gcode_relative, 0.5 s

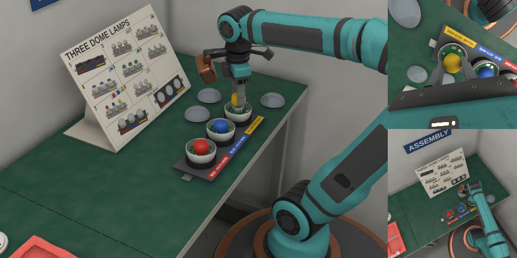R 333 4 893, -4 -6 -100, -86 51 0, 41. Camera -503 890 1612, 63 -54 -57, -65 -76 0

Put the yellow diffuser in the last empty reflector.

G91 G1 X-0.2 Y-0.9 Z-19.1 A-0.7 B0.0 C0.0 S34.8
